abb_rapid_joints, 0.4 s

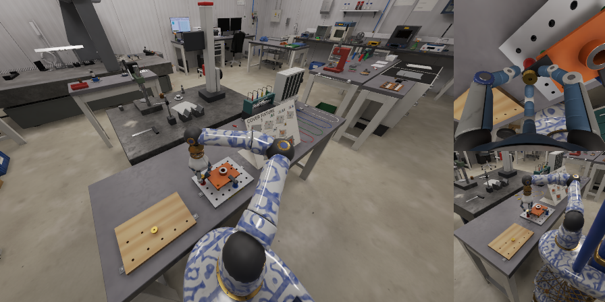R joints 71 74 99 115 -72 91 -158, 450 -91 82, 0 -1 -100, -92 -40 0, 35, tips 0 -26 147, 22 13 146, -23 13 147. Torso joints 525. Base. Camera 5 99 685, 57 -45 -68, -62 -79 0
MoveAbsJ [71.4,73.6,99.0,115.1,-71.9,91.2,-158.5], vmax, fine, tool0;
g_MoveTo 35.3;
Set_thumb [0.0,-25.7,146.6];
Set_index [21.8,12.9,146.4];
Set_middle [-22.5,12.8,146.9];
Set_torso [525.3];
Set_base [0.0,0.0,0.0];

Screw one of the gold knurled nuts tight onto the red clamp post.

MoveAbsJ [71.3,74.5,99.6,115.2,-72.4,92.0,-169.8], vmax, fine, tool0;
g_MoveTo 35.4;
Set_index [21.8,12.8,146.5];
Set_middle [-22.5,12.7,146.9];
Set_base [0.2,-0.2,0.0];
